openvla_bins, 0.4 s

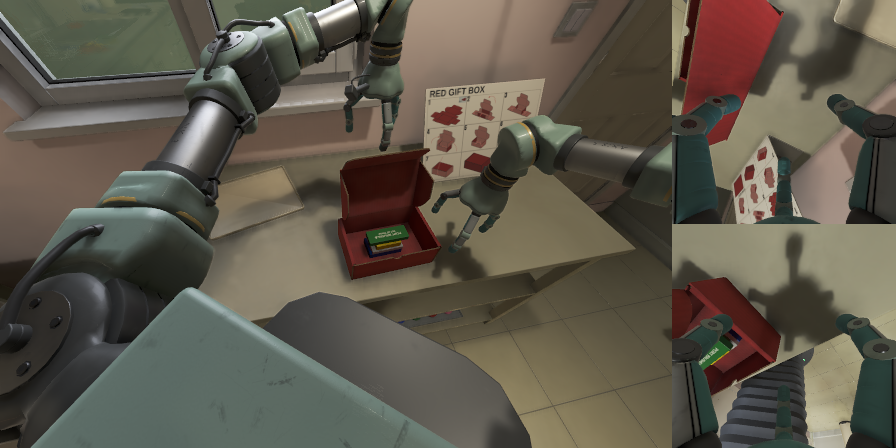R 305 9 602, -12 63 77, 56 68 -48, 126, tips 0 -71 146, 61 36 147, -61 35 146. L 94 -227 585, 0 62 79, -96 -23 18, 108, tips 0 62 147, 53 -31 146, -54 -31 146. Base. Head 27 52. Camera 595, 0 -62 -79

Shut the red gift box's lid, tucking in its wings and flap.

122 116 139 128 118 117 226 128 128 128 128 128 128 128 128 128 127 128 128 128 128 128 194 128 128 128 128 128 128 128 128 128 128 128 128 128 128
